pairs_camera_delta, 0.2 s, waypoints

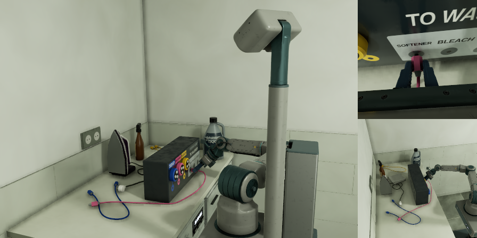R 92 277 1767, -65 65 40, 37 -19 91, 20. Base. Camera 698, -2 -98 -20

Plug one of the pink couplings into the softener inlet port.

position x=-9 y=+1 z=+4 rotation rx=+0.1 ry=+0.0 rz=+0.2 grip=-20 | base forward=+0 left=+0 turn_left=+0.0
